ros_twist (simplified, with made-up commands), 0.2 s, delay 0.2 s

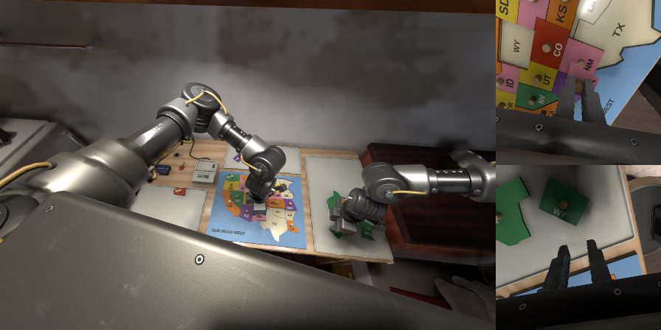R 364 -249 84, 0 -1 -100, -100 1 0, 24. L 346 44 84, -1 0 -100, -95 -30 1, 10. Base. Camera 119 19 729, 53 15 -83, 27 -96 0

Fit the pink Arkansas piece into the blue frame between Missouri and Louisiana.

right_twist: {linear: {x: 0.016, y: -0.075, z: -0.032}, angular: {x: 0.00, y: 0.00, z: 0.00}}
right_gripper: {position: 0.024}
left_twist: {linear: {x: 0.045, y: -0.198, z: -0.027}, angular: {x: 0.00, y: -0.03, z: -0.05}}
left_gripper: {position: 0.000}
cmd_vel: {linear: {x: 0.000, y: 0.000}, angular: {z: 0.00}}
